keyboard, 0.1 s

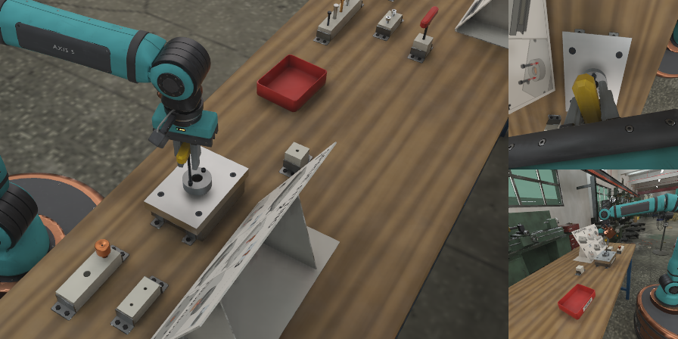R -110 888 846, 0 100 0, -97 0 24, 17. Camera 1041, 1 73 68, 100 -2 0

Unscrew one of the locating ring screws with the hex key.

> w1 q8 x17
